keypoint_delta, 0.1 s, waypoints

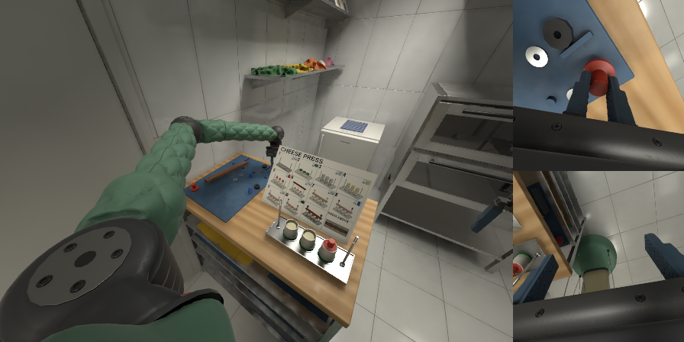R 565 341 217, 0 100 0, 74 0 -67, 110. L 111 586 917, 0 100 0, 100 0 7, 21. Base. Head 42 34. Camera 1540, 0 57 82, 100 1 0

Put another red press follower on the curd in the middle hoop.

R500500499500499501500499501 L499427499497500500506500501 B500500500 E499500
